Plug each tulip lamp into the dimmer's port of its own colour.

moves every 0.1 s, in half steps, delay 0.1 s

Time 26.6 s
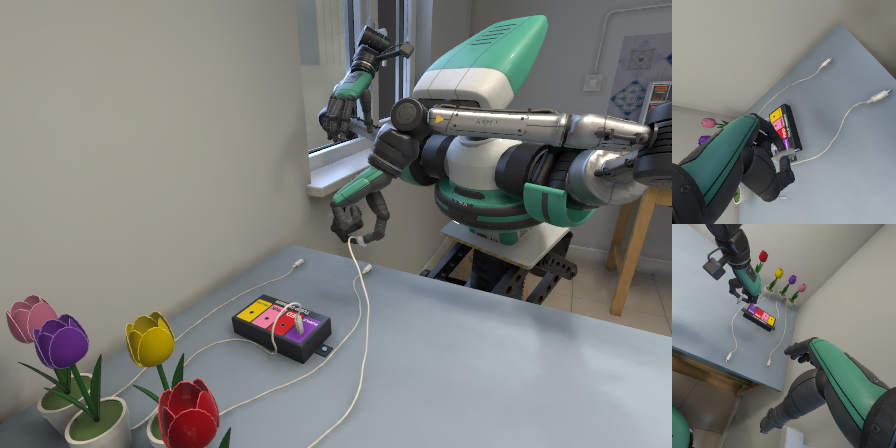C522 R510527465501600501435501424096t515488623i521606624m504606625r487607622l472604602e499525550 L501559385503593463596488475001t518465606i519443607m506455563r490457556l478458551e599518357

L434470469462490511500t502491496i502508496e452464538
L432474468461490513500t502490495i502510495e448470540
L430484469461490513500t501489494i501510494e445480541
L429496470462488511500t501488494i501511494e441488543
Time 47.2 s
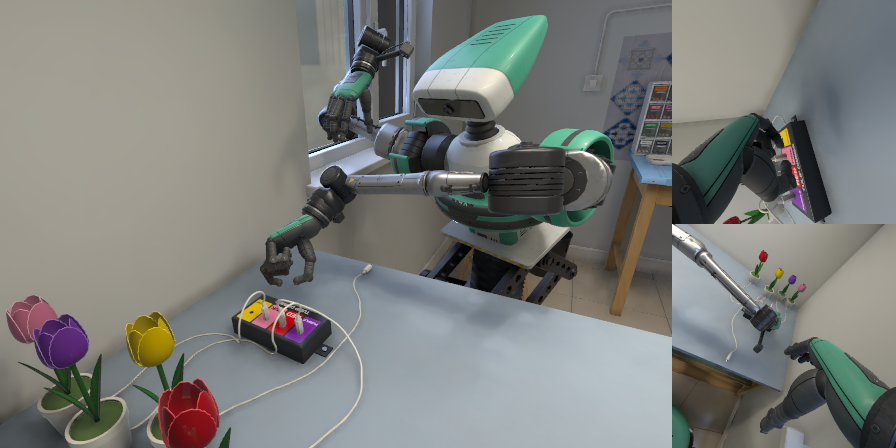C522 R510527465501600501435501424096t515488623i521606624m504606625r487607622l472604602e499525550 L475584397497580441599493486010t517471606i517435608m507456574r490459565l478460558e567534369

L543494530536510488500e536504466
L544494531535510490500e534504470
L543494530535510490500l501501501
L545498527536510488500r500501500
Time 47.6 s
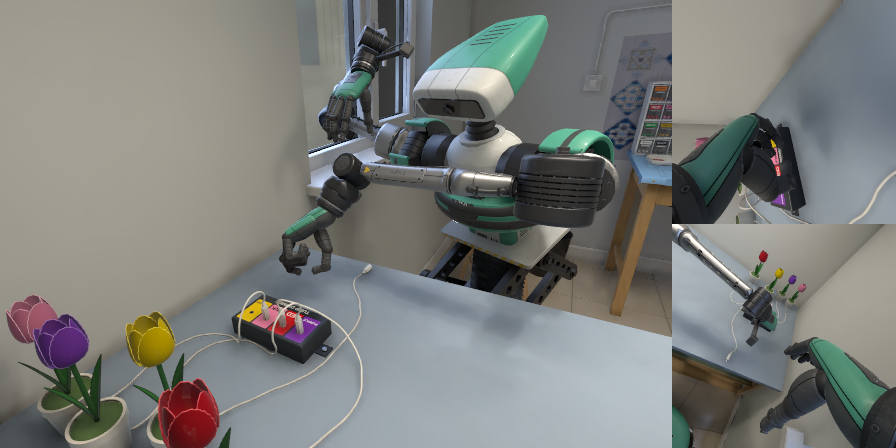C522 R510527465501600501435501424096t515488623i521606624m504606625r487607622l472604602e499525550 L482584403499591460597491478010t517471606i517435608m507456574r490459566l478460559e574536363

L545498527536510488500
L546502525536512488500
L545502527538512489500
L546506525536510488500
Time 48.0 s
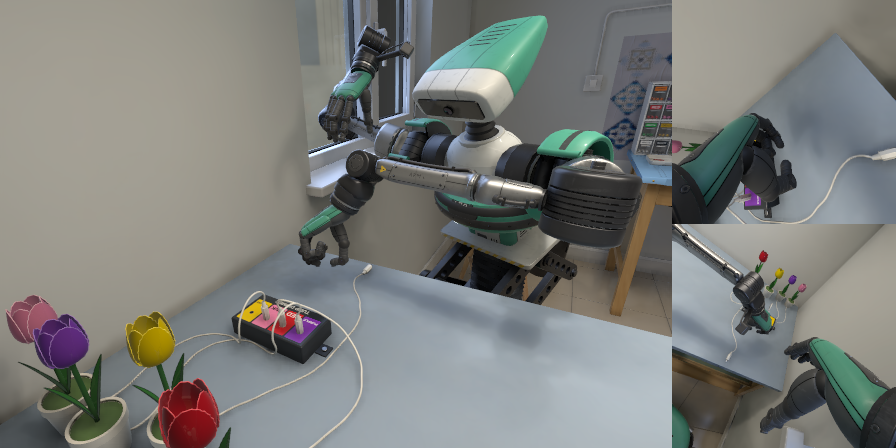C522 R510527465501600501435501424096t515488623i521606624m504606625r487607622l472604602e499525550 L493584410505599487594491466010t517471606i517435608m507456574r490460566l479461560e581541357

L546508525536510488500
L544508524536512488500e534528481
L544510524536512488500
L544514524536510488500
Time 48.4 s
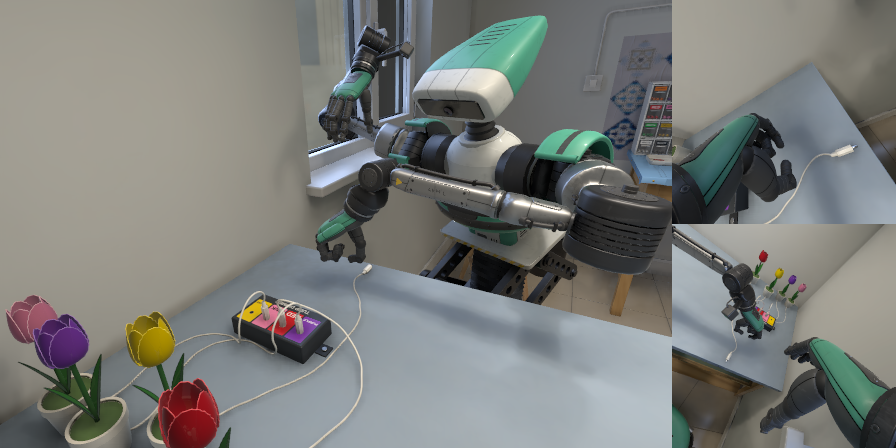C522 R510527465501600501435501424096t515488623i521606624m504606625r487607622l472604602e499525550 L501585415512599508591493458010t517471606i517435608m507456574r490460566l479461560e588547353

L543520526536510488500
L540520523535510490500
L530522520530510491500
L521520516523506494500
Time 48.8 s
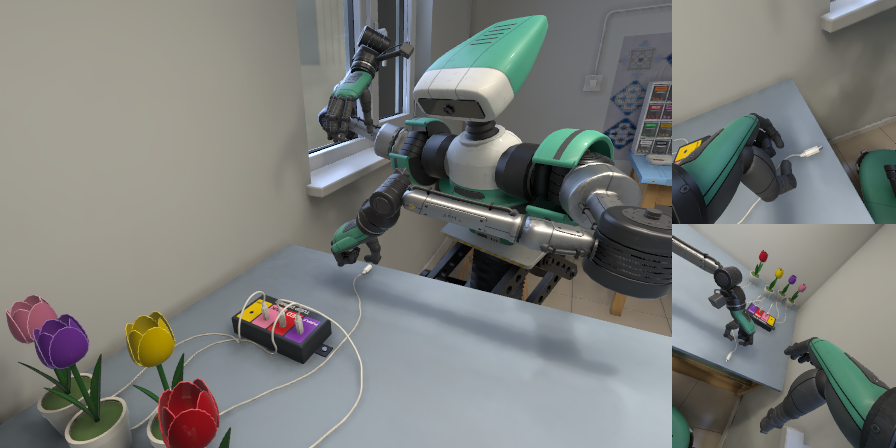C522 R510527465501600501435501424096t515488623i521606624m504606625r487607622l472604602e499525550 L510589421521592533586498450010t517471606i517435608m507456574r490460566l479461560e594555351

L511516512515504495500
L507510507509502497500
L503506502506502499500
hold
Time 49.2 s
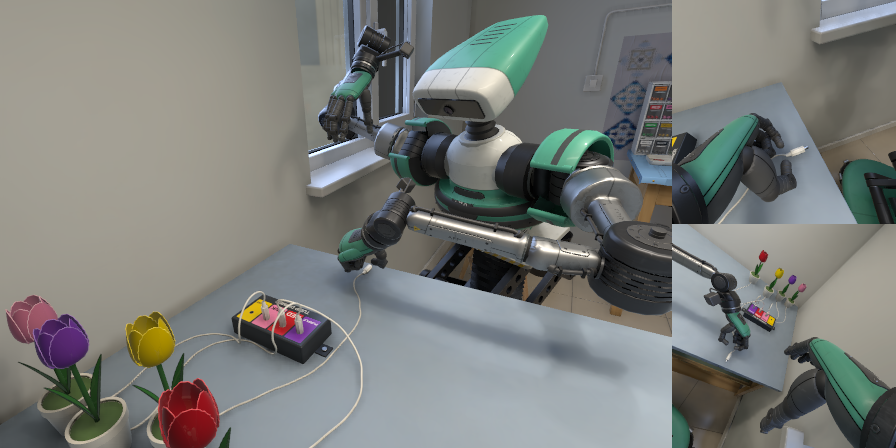C522 R510527465501600501435501424096t515488623i521606624m504606625r487607622l472604602e499525550 L512592423524589540585500448010t517471606i517435608m507456574r490460566l479461560e595558351

L502500501501500498500
L502500501
hold
hold
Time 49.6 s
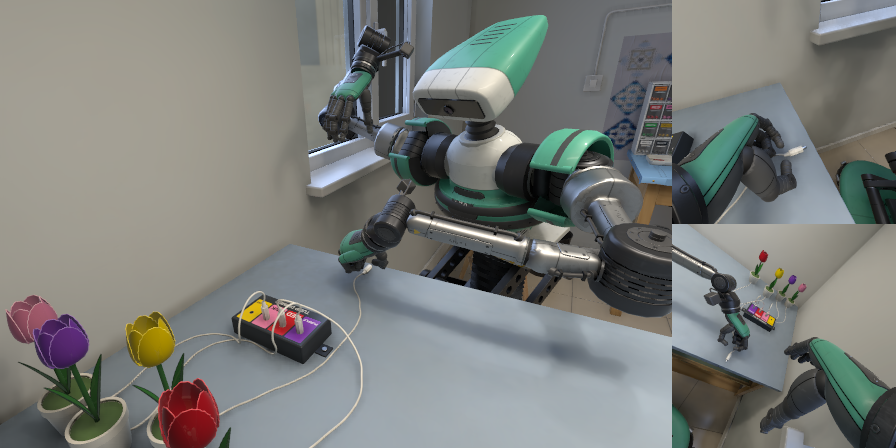C522 R510527465501600501435501424096t515488623i521606624m504606625r487607622l472604602e499525550 L512592424525588540585500448010t517471606i517435608m507456574r490460566l479461560e595559351

L498508511
L497518522
L499526531500498500500
L499528531e491504503
L500528522
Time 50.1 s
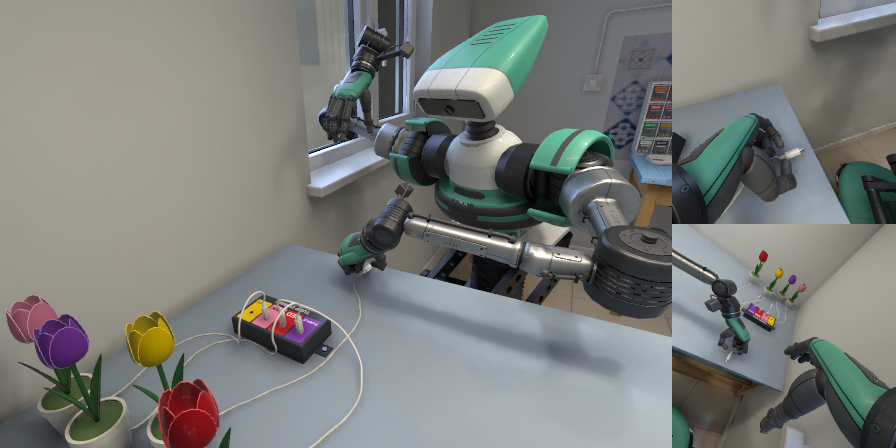C522 R510527465501600501435501424096t515488623i521606624m504606625r487607622l472604602e499525550 L512596428525588540586500448010t517471606i517435608m507456574r490460566l479461560e593560352

L501526510
L502522501
L501516498
hold
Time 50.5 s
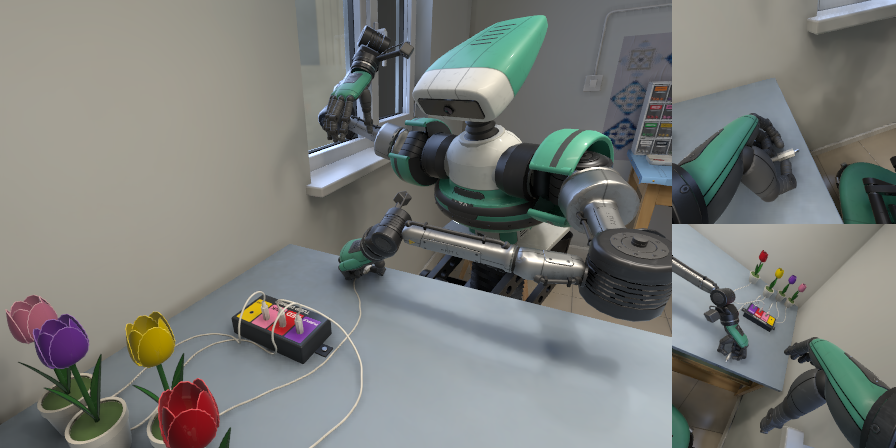C522 R510527465501600501435501424096t515488623i521606624m504606625r487607622l472604602e499525550 L512601430524588540586500449010t517471606i517435608m507456574r490460566l479461560e592561352

hold
hold
Lt500497500i500503500
Lt500495500i500505500
hold
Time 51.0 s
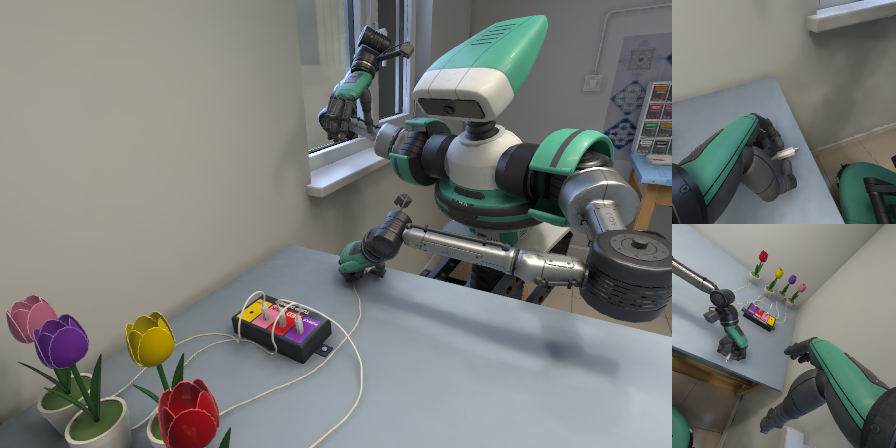C522 R510527465501600501435501424096t515488623i521606624m504606625r487607622l472604602e499525550 L512601430524588540586500449008t518470606i518437608m507456574r490460566l479461560e592561352

Li501505500
Lt500498500i501505500
Li501505500
Lt500501499i500501499
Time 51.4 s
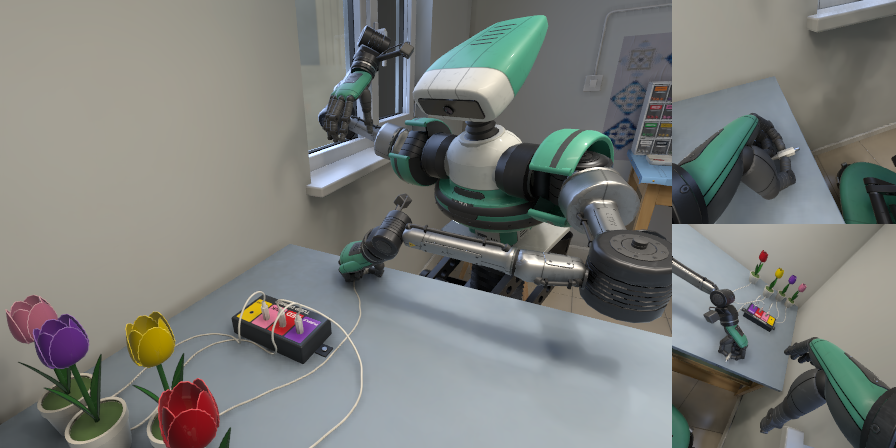C522 R510527465501600501435501424096t515488623i521606624m504606625r487607622l472604602e499525550 L511601430524588540586500449002t518466606i519442608m507456574r490460566l479461560e592561352

Lt500496497i500505497m500500498r500499498l500499498
Lt501491495i502508494m500500497r500500497l501500497
Lt501490495i502509495m500500497r500500497
L500498500t500493498i501507498m500500497r500500497l501500497
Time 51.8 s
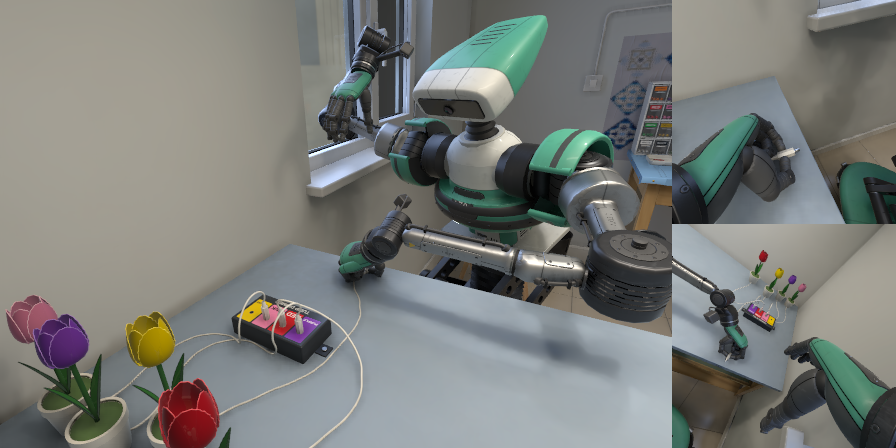C522 R510527465501600501435501424096t515488623i521606624m504606625r487607622l472604602e499525550 L512601430524588540586500449001t518465605i520443607m507456571r490460564l479461557e592562352

L498480496497498501500t500496499i500504499m500500497r500500497
L492460490493498503500m500500497r500500497l500500497
L485442483484496506500m500500497r500500497l500500498
L480434480474492507500m500500497l500500498
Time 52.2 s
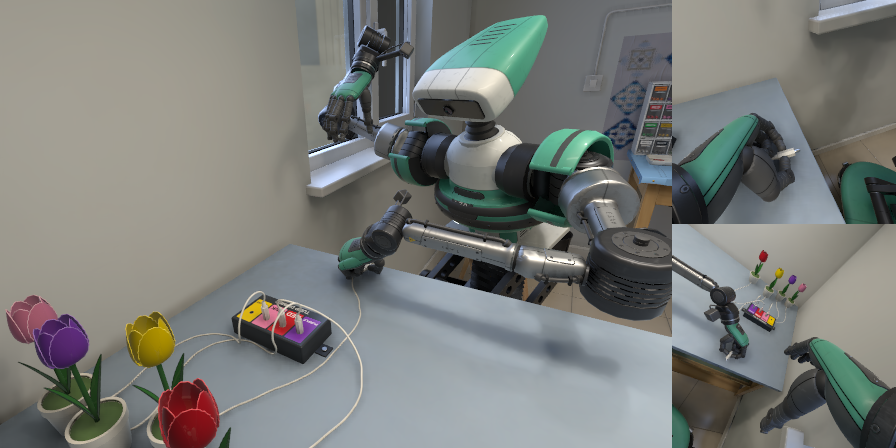C522 R510527465501600501435501424096t515488623i521606624m504606625r487607622l472604602e499525550 L510595427522591536587499450001t518465606i519443608m507456568r490460560l479461554e592558352

L475426476466490509500m500500497r500499497l500499498e481430504
L471426472463490509500e475426510
L464428467462490511500m500500497
L461434465463490509500m500499498r499499499l500499499
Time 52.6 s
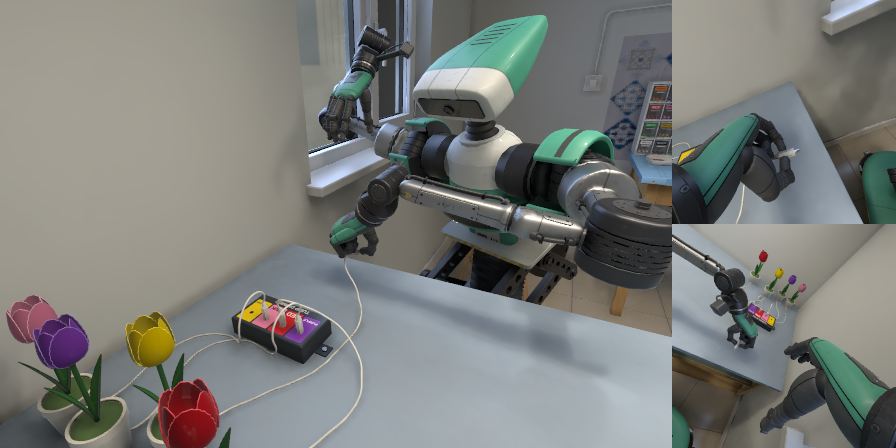C522 R510527465501600501435501424096t515488623i521606624m504606625r487607622l472604602e499525550 L505582422515597517590494456001t518465606i519443608m507456565r491459558l479460552e587545354

L456434464462490511500
L456440464462490511500
L455444463462490511500t501495498i501506497r500499499l500499499
L452446460462488511500t501496498i500505497e472448532
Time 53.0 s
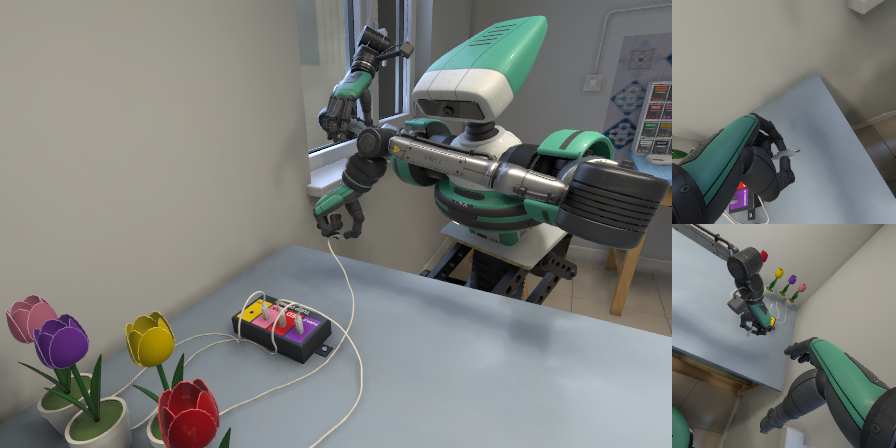C522 R510527465501600501435501424096t515488623i521606624m504606625r487607622l472604602e499525550 L495569413507599489594490466001t518465606i519443608m507455563r490458557l478459551e581534359

L448450459460488510500r500499499e472446536
L446454458460490510500t501495498r500499499e471452538
L445460457462490511500t501494497i502506496e471462538
L441462455462490511500t501492497i502508496
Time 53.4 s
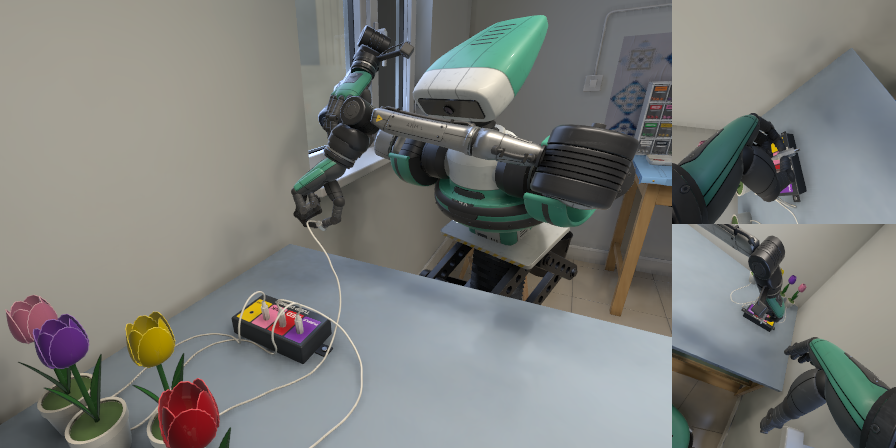C522 R510527465501600501435501424096t515488623i521606624m504606625r487607622l472604602e499525550 L485560404503594466596488475001t518465606i519443608m507455563r490457556l478458551e575525366

L441470455462490511500t501491496
L438478455462490511500t501490495i501510495
L435486453462490511500i501510494
L433496452460490510500t501488495i501512494
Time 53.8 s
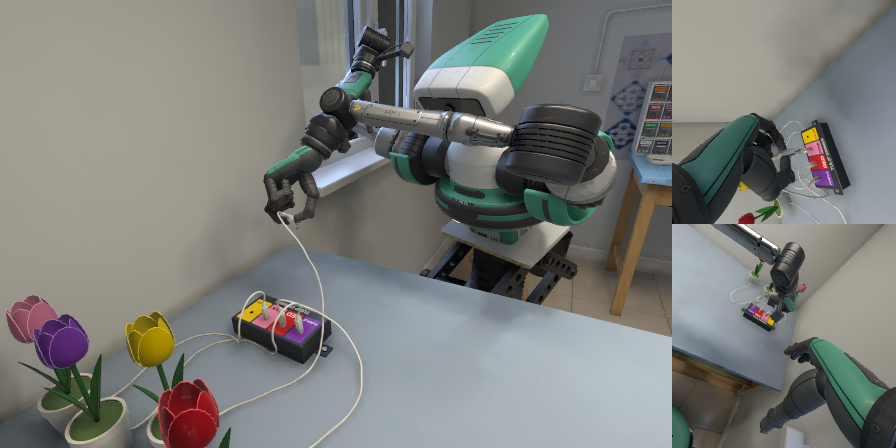C522 R510527465501600501435501424096t515488623i521606624m504606625r487607622l472604602e499525550 L471553393500580441599491487001t518465606i519444608m507455563r490457556l478458551e568521375

L434514455460490510500i502511494e462502547
L436532459462490511500
L447556468462492511500t503487493i497511493
L461572479462492511500
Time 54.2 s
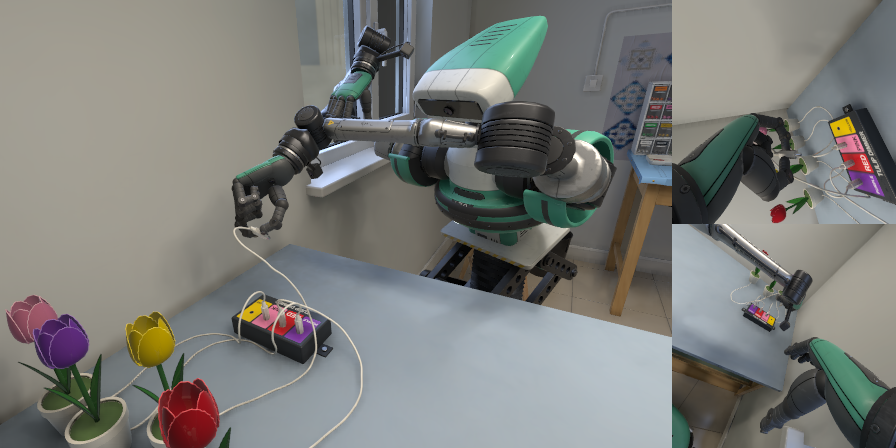C522 R510527465501600501435501424096t515488623i521606624m504606625r487607622l472604602e499525550 L460556384500564424600494496000t516465607i526446607m507455563r490457556l478458551e560523384

L478580493467494510500
L491576503474494507500
L498562506t502490494i502509494e485522516
L501544506494500501500t502494497i501506497m500500499
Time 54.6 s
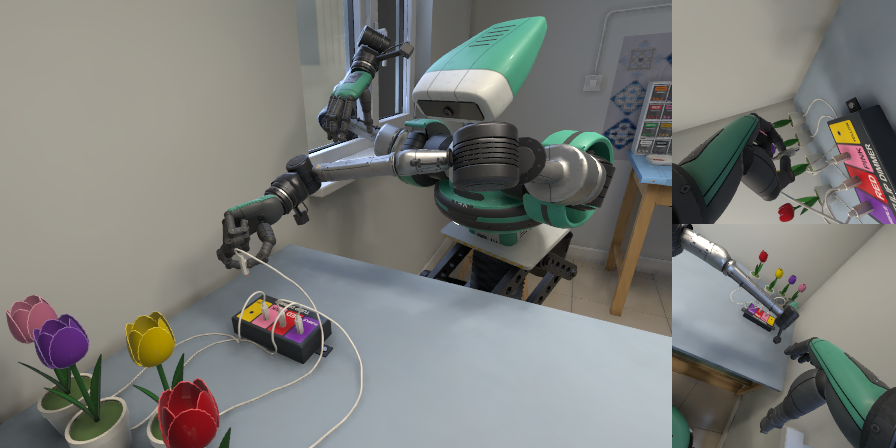C522 R510527465501600501435501424096t515488623i521606624m504606625r487607622l472604602e499525550 L456572383502547412600500502000t518465606i519444608m507455563r490457556l478458551e554530389

L503522502i501505497
L503512502t501495497
hold
hold
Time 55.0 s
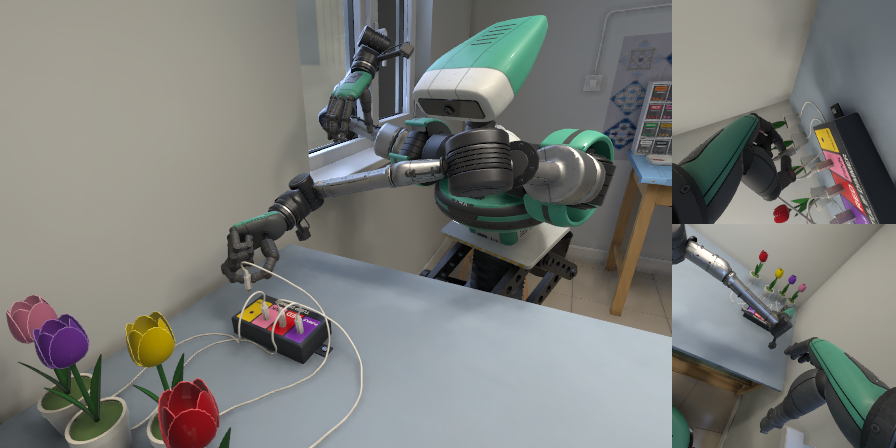C522 R510527465501600501435501424096t515488623i521606624m504606625r487607622l472604602e499525550 L456575383501546411600500501001t519465606i518444608m507455562r490457556l478458551e554531389

hold
hold
hold
L498510499496500499500
L498522499489500498500e492522505
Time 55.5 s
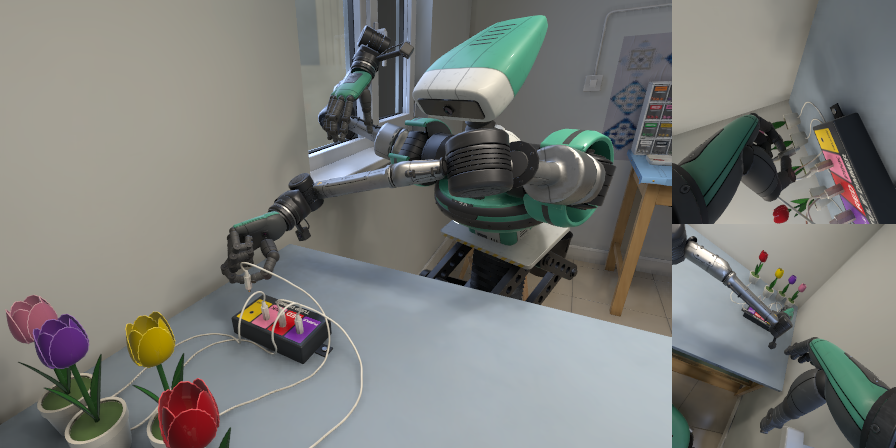C522 R510527465501600501435501424096t515488623i521606624m504606625r487607622l472604602e499525550 L456576383501545411600500501001t519466606i519444608m507455562r490457556l478458551e554531389

L498532499486500496500e487536506
L498532499486500496500e488542504
L498532499489500495500e491538503
L498526499e494530501
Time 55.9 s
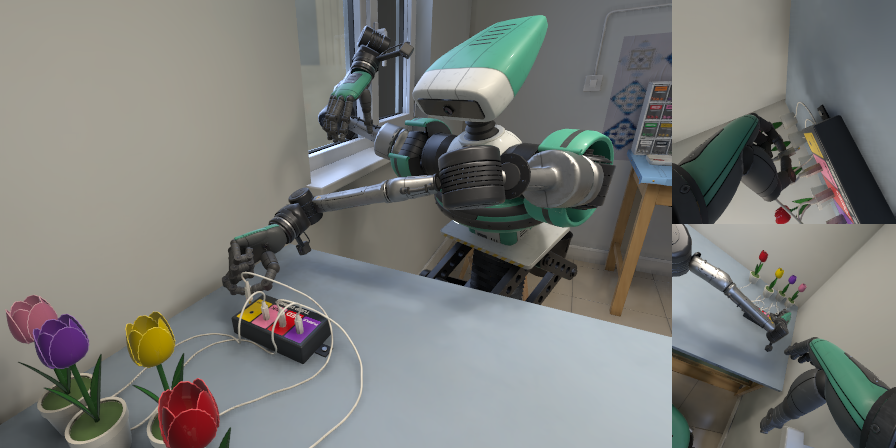C522 R510527465501600501435501424096t515488623i521606624m504606625r487607622l472604602e499525550 L455581382503537407600497501001t519466606i519444608m507455562r490457556l478458551e552539390

L500522500e497524498
L500516500e501520496
L501510498e501518496
L503508499e501516496
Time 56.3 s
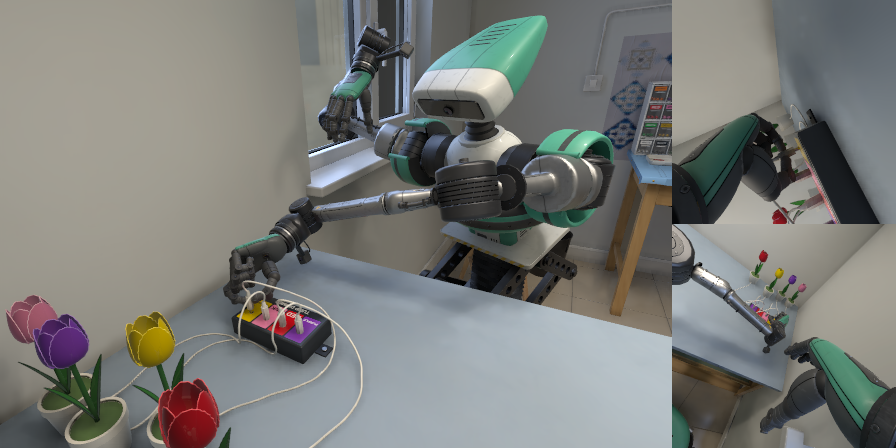C522 R510527465501600501435501424096t515488623i521606624m504606625r487607622l472604602e499525550 L455585382503537407600496501001t519466606i519444608m507455562r490457556l478458551e551543389

Lt500494497m500500501
Lt500492497i501507496
Lt501491496i502508495
L500502500t501490496i502509495
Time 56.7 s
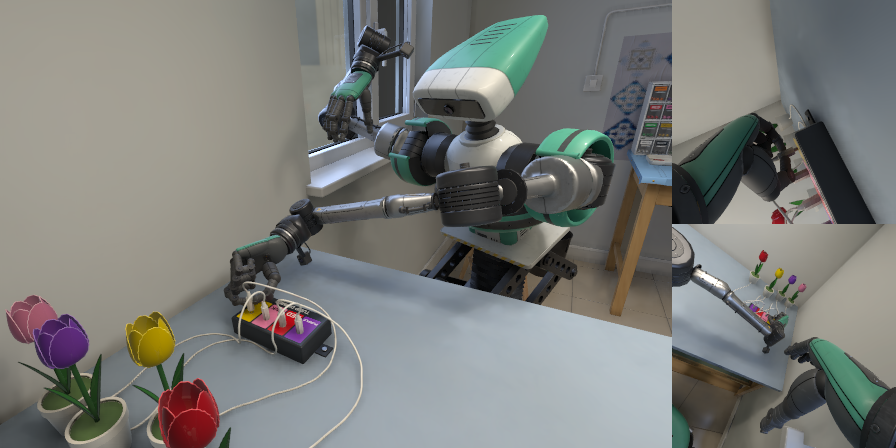C522 R510527465501600501435501424096t515488623i521606624m504606625r487607622l472604602e499525550 L455585382503537407600497501001t518465606i519444608m507455563r490457556l478458551e551544389

Lt501490495i502510494
Lt502483490i503517489r500500501l500500501
L502506501t503476484i505523482e499510497
L502508501t504475483e501516496
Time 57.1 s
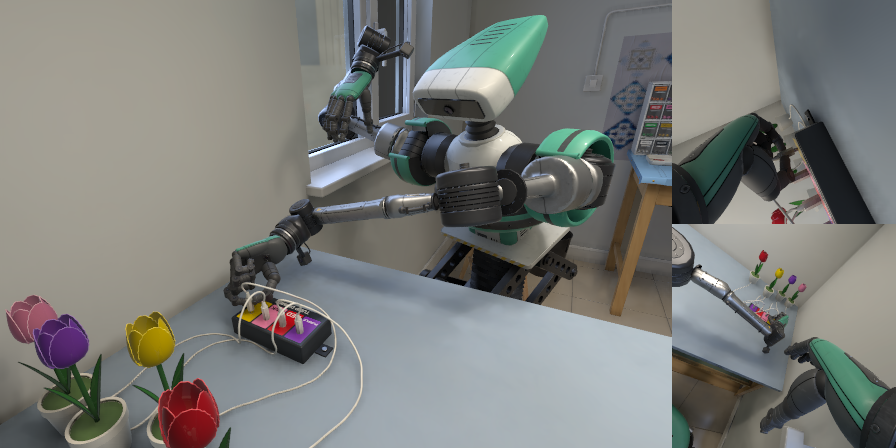C522 R510527465501600501435501424096t515488623i521606624m504606625r487607622l472604602e499525550 L455585382503537407600497501000t518464606i519444608m507455563r490457556l478458551e551545389

L503514499i506524481e501520496
L503516499r500499499l501500499e501518496
L504522498e499516497
L504526498
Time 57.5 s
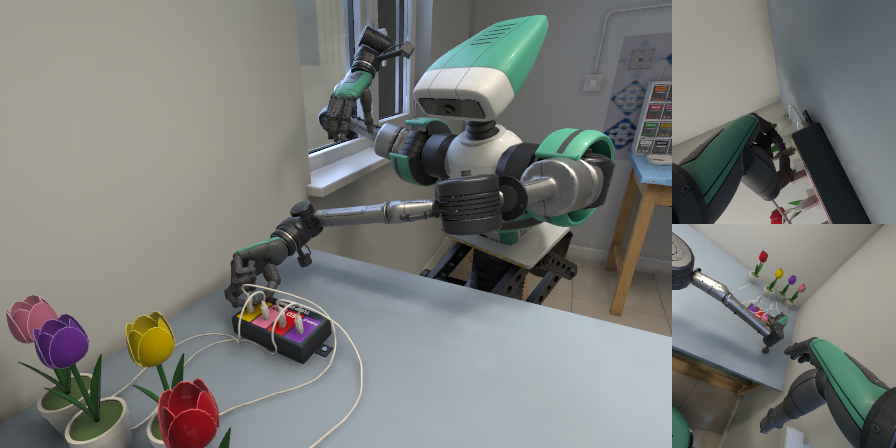C522 R511527465501600501435501424096t515488623i521606624m504606625r487607622l472604602e499525550 L455587382502537407600497501000t518464606i518443608m507455563r490457556l478458551e552548388

L504524498
L504528498
L505530496
L505532496
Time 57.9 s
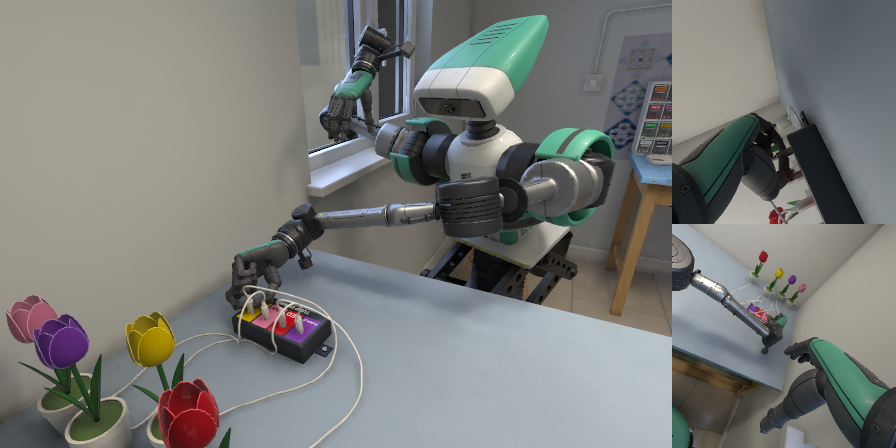C522 R511527465501600501435501424096t515488623i521606624m504606625r487607622l472604602e499525550 L456588382502536407600498501000t516463605i518443609m507455563r490457556l479458551e552548388

L503530495501500496500
hold
hold
L501516498t506478485i506524482
L498506499t505482489i505521486
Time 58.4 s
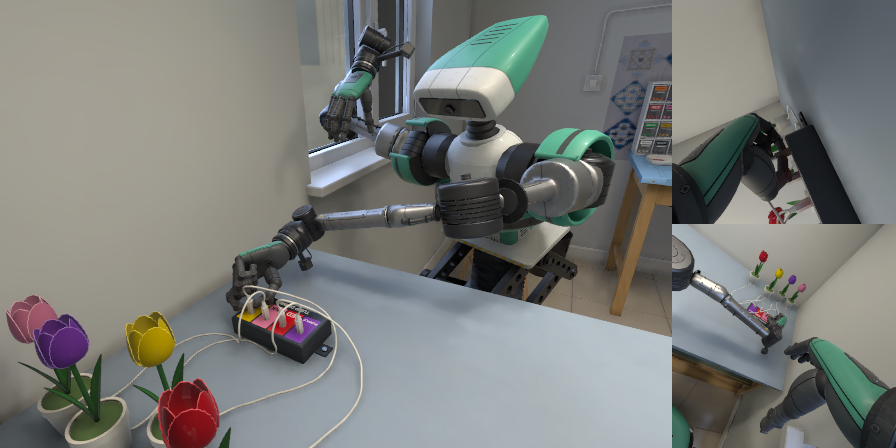C522 R511527465501600501435501424096t515488623i521606624m504606625r487607622l472604602e499525550 L456588382502537407600498502000t515463605i518443609m507455563r490457556l479458551e552549388

L497498501t504484491i504519488
L497492501t504486492i504517489
L497492501t503487493i503515491
Lt502487493i503514492
